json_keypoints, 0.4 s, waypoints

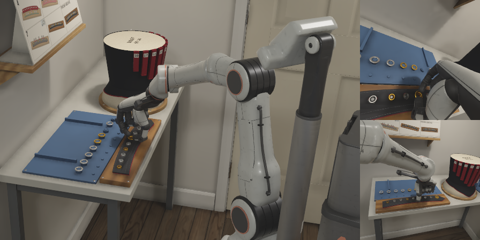R 615 -278 16, 0 0 -100, 96 -27 0, 6, tips 25 46 155, 26 83 157, 9 64 89, -14 61 80, -31 59 72. Base. Camera -259 1199 955, 38 -81 -45, -89 -45 6
{"arm": {"points": [614.6, -277.7, 136.3, 602.0, -274.2, 16.3, 627.4, -281.4, 16.3], "thumb": [24.6, 46.0, 154.8], "index": [25.8, 83.4, 156.7], "middle": [8.9, 64.0, 88.6], "ring": [-14.3, 61.5, 79.6], "little": [-31.3, 59.4, 72.4]}, "base": [0.0, 0.0, 0.000]}

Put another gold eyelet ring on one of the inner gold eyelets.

{"arm": {"points": [614.6, -277.7, 135.6, 601.2, -274.0, 15.6, 628.2, -281.7, 15.7], "thumb": [24.5, 44.4, 154.8], "index": [25.6, 84.9, 156.8], "middle": [9.0, 63.6, 88.8], "ring": [-14.7, 61.1, 79.6], "little": [-30.5, 59.0, 72.9]}, "base": [0.0, -0.1, 0.000]}
